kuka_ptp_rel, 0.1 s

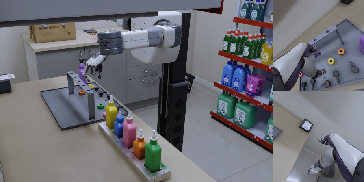R joints 96 84 -69 109 -96 82 -156, 492 -435 325, 0 0 -100, 100 0 0, 96, tips 15 -12 123, 21 106 124, 4 106 125, -13 107 122, -28 104 102. L joints 92 16 -101 131 54 -102 124, 391 8 127, 0 0 -100, -99 -16 0, 52, tips 15 -13 124, 24 -80 125, 6 -80 125, -10 -40 66, -21 -39 60. Torso joints 747. Base. Camera 792 1346 640, -40 -83 -39, -90 43 1

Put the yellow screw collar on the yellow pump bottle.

R: PTP_REL {A1 0.07, A2 -0.20, A3 0.05, A4 -0.10, A5 -0.04, A6 0.17, A7 0.05}
L: PTP_REL {A1 -1.79, A2 -1.80, A3 -1.81, A4 -2.99, A5 0.32, A6 -0.75, A7 4.80}
L: GRIP(52.6)
